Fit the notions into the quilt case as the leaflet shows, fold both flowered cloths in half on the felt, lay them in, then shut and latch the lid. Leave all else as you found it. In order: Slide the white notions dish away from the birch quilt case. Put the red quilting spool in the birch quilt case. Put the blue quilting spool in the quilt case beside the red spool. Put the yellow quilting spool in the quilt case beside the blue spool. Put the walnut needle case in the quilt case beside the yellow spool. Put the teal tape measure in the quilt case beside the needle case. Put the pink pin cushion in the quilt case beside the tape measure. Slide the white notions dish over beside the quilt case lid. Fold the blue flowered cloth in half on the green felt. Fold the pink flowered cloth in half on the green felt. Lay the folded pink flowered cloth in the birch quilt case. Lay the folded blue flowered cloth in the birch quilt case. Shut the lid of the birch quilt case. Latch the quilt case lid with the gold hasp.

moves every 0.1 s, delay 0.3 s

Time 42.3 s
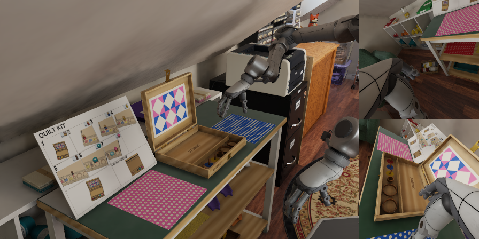C523 R564650616500600500406500466104t509490633i525612635m507613635r489613631e640581697 L587650448508600503594491533104t509510633i525388635m506387635r489387631e673550415

Li497500500m499521498r499511501
Li494500500m498547484r499545493
Li493500500m500557458r500563468
Lm501540455r501552444
Lm502516469r502523451
Lm501504488
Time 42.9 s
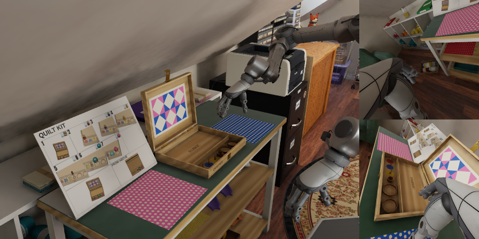C523 R564650616500600500406500466104t509490633i525612635m507613635r489613631e640581697 L587650448508600503594491533094t509510633i522388635m505413631r488406632e673550415

Lm500501493r500500492
Lm500500495
Ri499500500m500498500
Ri497500500m499479498r499489501
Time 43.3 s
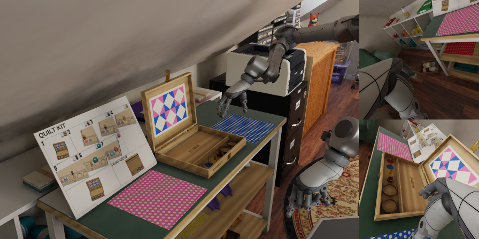C523 R564650616500600500406500466104t509490633i525612635m507613635r489613631e640581697 L588650448508600503594491533073t509510633i517389635m507453586r489457574e673550415

Ri494500500m498453484r499455493
Ri493500500m500443458r500437468
Rm501460455r501448444
Rm502484469r502477451
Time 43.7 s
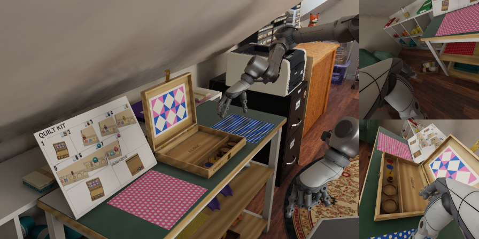C523 R564650616500600500406500466103t509490633i524612635m506606635r488610632e640581697 L588650448508600503594491533073t509510633i517389635m507453581r489457572e673550415

Rm501496488
Rm500499493r500501492
Rm500500495
Rr500500499
